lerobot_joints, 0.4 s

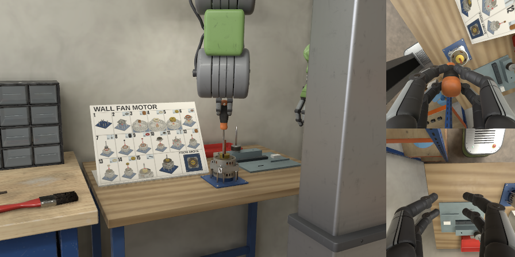R joints 29 -15 89 35 53 -139 -65, 457 -403 206, 0 0 -100, 0 100 0, 48, tips 19 -32 146, 18 32 147, -18 32 147, -18 -32 147. L joints -30 5 87 18 125 142 -55, 496 -46 263, 0 0 -100, 86 -50 0, 8, tips 19 13 146, 18 -11 146, -18 -11 146, -18 12 146. Torso joints 835. Base. Camera -519 538 423, 89 -41 -19, -42 -91 1
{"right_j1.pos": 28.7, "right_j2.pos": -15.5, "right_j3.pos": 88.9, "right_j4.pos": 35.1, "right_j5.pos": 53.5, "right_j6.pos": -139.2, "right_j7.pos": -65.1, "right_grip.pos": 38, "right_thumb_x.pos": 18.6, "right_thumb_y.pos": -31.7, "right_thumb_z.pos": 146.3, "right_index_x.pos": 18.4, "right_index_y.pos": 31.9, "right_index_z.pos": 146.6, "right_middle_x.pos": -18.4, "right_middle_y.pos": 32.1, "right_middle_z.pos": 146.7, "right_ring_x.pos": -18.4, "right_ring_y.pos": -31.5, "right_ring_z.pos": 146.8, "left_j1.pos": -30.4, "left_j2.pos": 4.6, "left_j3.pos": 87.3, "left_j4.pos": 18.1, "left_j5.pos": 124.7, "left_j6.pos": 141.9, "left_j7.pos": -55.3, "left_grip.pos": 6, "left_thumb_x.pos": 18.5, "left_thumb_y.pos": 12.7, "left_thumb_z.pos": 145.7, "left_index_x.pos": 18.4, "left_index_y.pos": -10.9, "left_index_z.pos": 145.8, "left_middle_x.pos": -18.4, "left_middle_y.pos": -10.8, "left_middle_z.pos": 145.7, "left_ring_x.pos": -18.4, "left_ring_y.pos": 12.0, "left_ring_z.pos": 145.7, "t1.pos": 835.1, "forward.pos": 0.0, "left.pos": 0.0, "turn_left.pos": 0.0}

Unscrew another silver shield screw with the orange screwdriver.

{"right_j1.pos": 28.7, "right_j2.pos": -15.5, "right_j3.pos": 89.0, "right_j4.pos": 34.9, "right_j5.pos": 53.3, "right_j6.pos": -139.0, "right_j7.pos": -65.3, "right_grip.pos": 38, "right_thumb_x.pos": 18.6, "right_thumb_y.pos": -31.6, "right_thumb_z.pos": 146.2, "right_index_x.pos": 18.4, "right_index_y.pos": 32.0, "right_index_z.pos": 147.3, "right_middle_x.pos": -18.4, "right_middle_y.pos": 31.4, "right_middle_z.pos": 146.6, "right_ring_x.pos": -18.4, "right_ring_y.pos": -31.6, "right_ring_z.pos": 146.8, "left_j1.pos": -29.6, "left_j2.pos": 3.1, "left_j3.pos": 88.1, "left_j4.pos": 18.2, "left_j5.pos": 125.3, "left_j6.pos": 141.0, "left_j7.pos": -104.4, "left_grip.pos": 0, "left_thumb_x.pos": 17.5, "left_thumb_y.pos": 2.7, "left_thumb_z.pos": 141.7, "left_index_x.pos": 19.4, "left_index_y.pos": 7.1, "left_index_z.pos": 136.8, "left_middle_x.pos": -17.4, "left_middle_y.pos": 6.3, "left_middle_z.pos": 137.7, "left_ring_x.pos": -17.4, "left_ring_y.pos": -9.0, "left_ring_z.pos": 135.7, "t1.pos": 835.3, "forward.pos": -0.1, "left.pos": 0.0, "turn_left.pos": 0.0}
